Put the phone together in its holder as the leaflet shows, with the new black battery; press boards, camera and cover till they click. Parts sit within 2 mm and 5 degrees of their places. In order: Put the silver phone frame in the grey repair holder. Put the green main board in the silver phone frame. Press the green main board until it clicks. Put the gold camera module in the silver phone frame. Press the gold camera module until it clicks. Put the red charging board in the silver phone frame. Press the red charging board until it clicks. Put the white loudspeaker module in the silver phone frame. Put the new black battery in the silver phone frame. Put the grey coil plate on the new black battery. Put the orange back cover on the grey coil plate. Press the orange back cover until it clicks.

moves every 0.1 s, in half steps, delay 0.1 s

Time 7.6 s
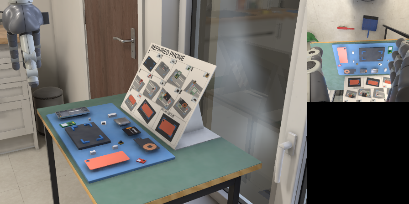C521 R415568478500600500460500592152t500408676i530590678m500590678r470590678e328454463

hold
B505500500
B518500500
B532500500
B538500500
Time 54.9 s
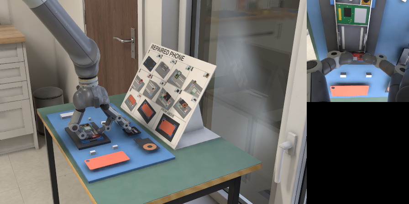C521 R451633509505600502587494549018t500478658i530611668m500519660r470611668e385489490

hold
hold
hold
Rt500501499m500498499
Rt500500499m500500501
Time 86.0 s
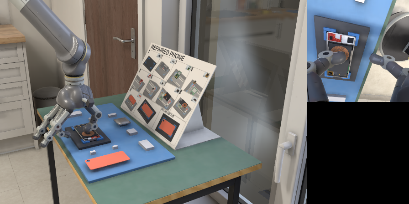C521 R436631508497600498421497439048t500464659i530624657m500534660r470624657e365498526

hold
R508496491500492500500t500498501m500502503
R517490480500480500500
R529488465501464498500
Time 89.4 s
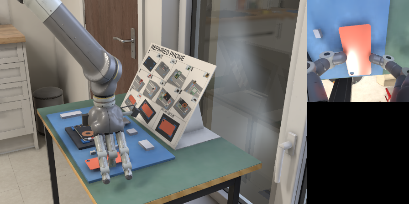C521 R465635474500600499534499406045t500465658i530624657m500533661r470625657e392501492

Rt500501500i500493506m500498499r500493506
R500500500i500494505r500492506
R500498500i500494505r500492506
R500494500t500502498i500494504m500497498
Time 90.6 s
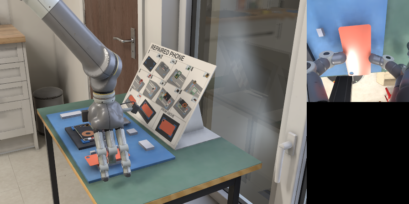C521 R465632474500600499534499406045t500464658i530609669m500533660r470608669e391500492

R488490521500522500500
R479488537500536500500
R474490551500550500500
R466490563500562500500
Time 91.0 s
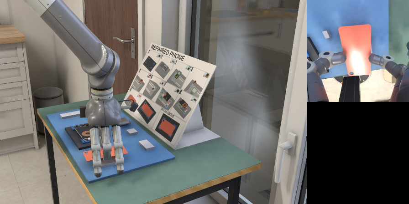C521 R463631479500600499518499402045t500464658i530609669m500533660r470608669e389498496

R463492570500570500500
R461496572500574500500
R461500572500574500500
R460502573502574501500
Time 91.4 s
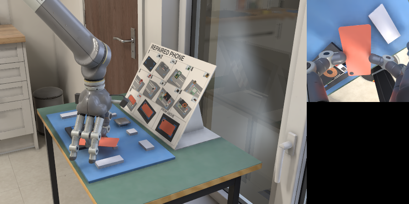C521 R456629492500600500473500404045t500464658i530609669m500533660r470608669e380497510

R461502572502572501500
R465504567499566502500
R467508558499560502500
R475510546500548500500
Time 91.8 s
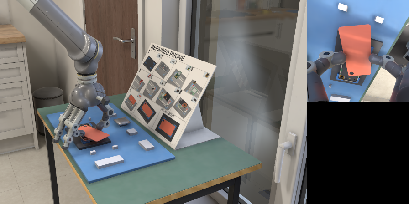C521 R447630509500600500422500437045t500464658i530609669m500533660r470608669e370500524

R482508534501536498500
R488506521502522501500
R493506512502512501500
R498504506
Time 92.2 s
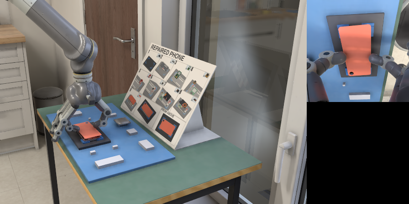C521 R442631517500600501407500463045t500464658i530609669m500533660r470608669e364504531

hold
R500500500500500500500
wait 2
R500502500
R500506500
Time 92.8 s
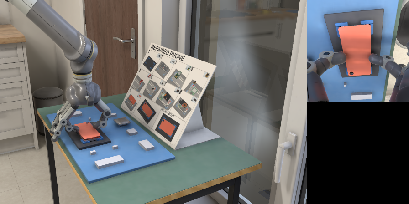C521 R442632518500600501406500465045t500464658i530609669m500533660r470608669e364504531

R500506500
R500504500
hold
hold
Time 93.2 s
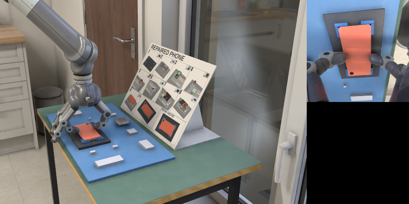C521 R442633518500600501406500465045t500464658i530609669m500533660r470608669e364505531

hold
Rt500501500i500504498m500499500r500504497
Rt500499501i500511492m500502503r500512492
Rt500497504i500514489m500504504r500516488
Rt500496503i500512490m500505504r500512491
Rt500496503r500507494
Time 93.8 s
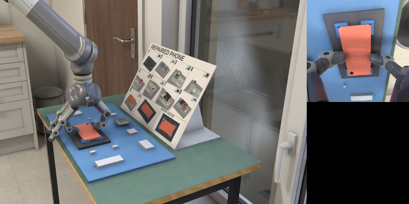C521 R442633518500600501406500465047t500463660i530619661m500534662r470620661e364505531

R499502502m500505503
R499492502m500505503
R498482499
R501482498m500500499
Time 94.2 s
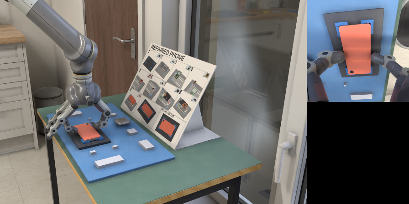C521 R442632518500600501406500465054t500461662i530624657m500538665r470624657e364504531

R500492500t500501500
hold
Rt500501499m500499500
R497500497t500503496m500495496
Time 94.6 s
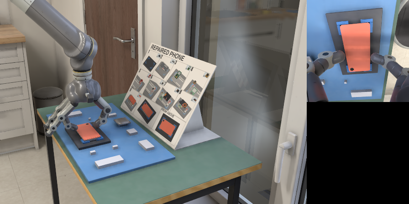C521 R442630518500600501406500465053t500461662i530624657m500537664r470625657e363503531

R484500492t500504496
R469500487498502499500m500495497
R465504486
R471508489t500502499
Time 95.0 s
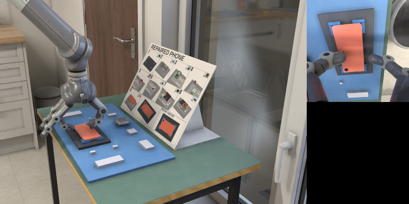C521 R437630516500600500406500466045t500465658i530624657m500533660r470625657e361501531

R484514494t500499502m500497499r500499500
R494516498t500502501i500497503m500492497r500495504
R498518499t500501500i500501500m500498500r500501500
R500518500t500505498i500497503m500495499r500498502
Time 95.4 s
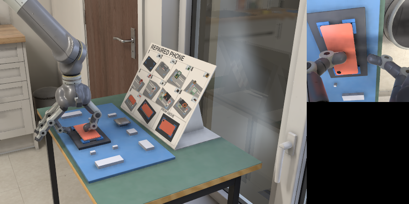C521 R434633515500600500406501466039t500465658i530623658m500528659r470622659e360500532

R498520499t500500501i500501499m500505502r500503498
R496522499t500500502i500501499m500504501
R494524498
R494524498t500498504
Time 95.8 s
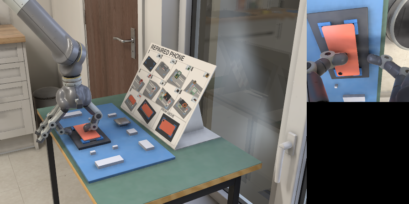C521 R435634516502600501406502466039t500468655i530624658m500530660r470625657e360501532

Rt500498505
Rt500497506
hold
Rt500497507
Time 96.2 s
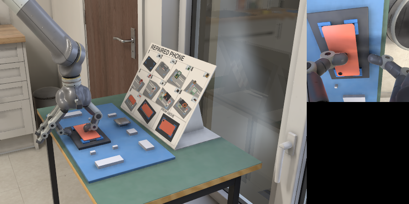C521 R435634516503600501406503465040t500468655i530625657m500531660r470625657e360501532

Rt500496507
R494516498t500496507
R494512498t500495507
R494506498t500495507
R497502497
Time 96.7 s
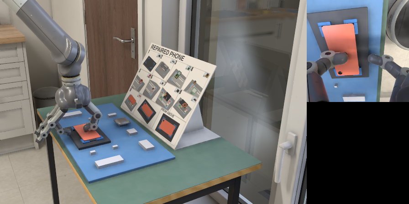C521 R435634516503600501406503466040t500467657i530625657m500531660r470625657e360500532

R497496497
R498492499
R500494500t500497502
Rt500499499
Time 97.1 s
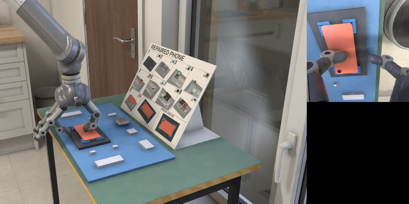C521 R434632515501600500406501466043t500464662i530625657m500531660r470625657e359499532

Rt500502496
Rt500503495
R500498500t500498499m500506505
R498482499t500493508m500515517
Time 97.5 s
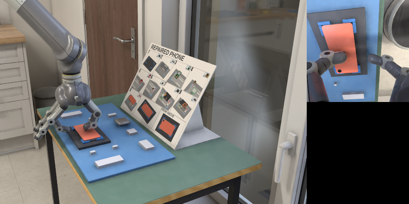C521 R434631515500600500406500466043t500465660i530625657m500531660r470625657e359500532

R498462499t500482517m500514515
R493440496m500511511
R487426494m500506504
R478416489
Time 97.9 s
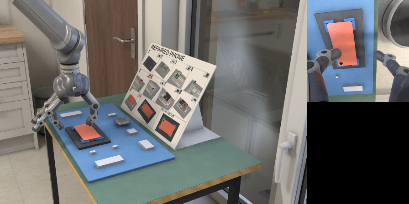C521 R433622515500600500406500466074t500450674i530625657m500547676r470625657e356494530

R472416487
R467424486
R469438487
R475458490
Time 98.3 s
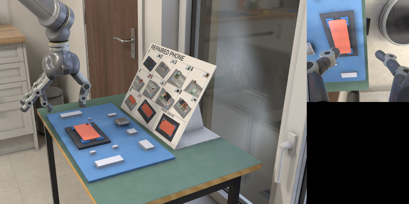C521 R427604512501600501406501466080t500447676i530625657m500550678r470625657e346482526

R485474493
R494488498
hold
hold
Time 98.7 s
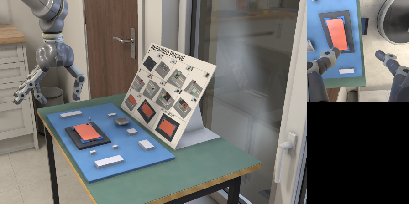C521 R424599511500600500406501466079t500448676i530625657m500550678r470625657e341477523

hold
hold
hold
hold
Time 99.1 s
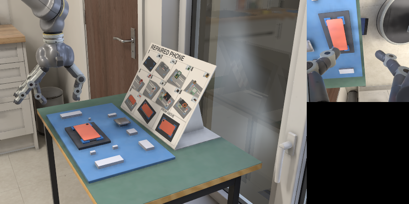C521 R424599511500600500406500466079t500448676i530625657m500550678r470625657e341477523

hold
hold
hold
hold
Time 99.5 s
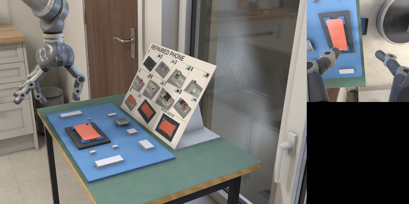C521 R424599511500600500406500466079t500448676i530625657m500550678r470625657e341477523

done
